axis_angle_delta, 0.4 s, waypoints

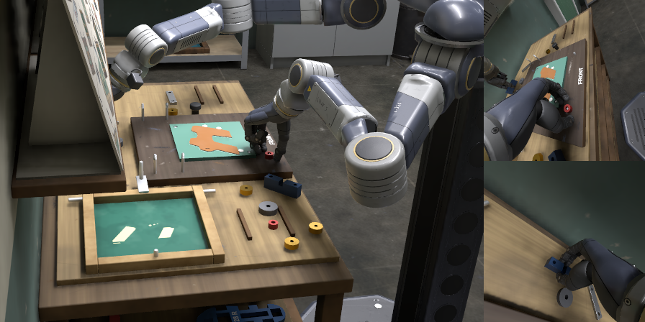R 701 -93 41, 0 0 -100, 100 -5 0, 14, tips 15 31 124, 23 60 126, 7 60 125, -10 40 60, -21 40 55. L 341 7 45, -2 -1 -100, -49 87 0, 32, tips 15 -23 124, 24 -71 125, 6 -70 125, -9 -40 66, -21 -39 60. Base. Camera 733 1335 727, -22 -86 -46, -97 22 5

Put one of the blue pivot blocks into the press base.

right position: -3.8 -3.2 6.0; rotation: -0.01 0.00 1.00 22.0; gripper: 0.1; thumb: 0.1 1.0 -0.3; index: -0.1 -0.6 -0.2; middle: 0.0 -0.4 -0.2; ring: 0.0 0.1 -0.3; little: 0.0 0.1 -0.2
left position: 0.1 0.4 1.4; rotation: 0.13 -0.07 0.99 2.8; gripper: 3.4; thumb: 0.0 0.0 0.0; index: 0.0 0.0 0.0; middle: 0.0 -0.4 0.1; ring: 0.0 0.1 -0.1; little: 0.0 0.0 0.0
base: 0.0 0.0 0.0
